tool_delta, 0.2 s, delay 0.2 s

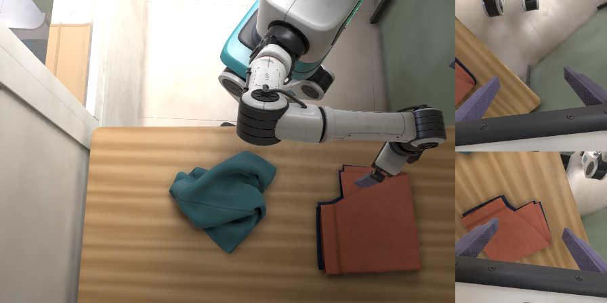R 360 950 225, 0 100 0, 56 0 83, 128. L 611 912 520, 0 100 0, 56 0 83, 128. Base. Camera 1193, 0 97 25, 100 0 0

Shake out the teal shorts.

R502500499500499500500 L502500499500499500500 B497500457
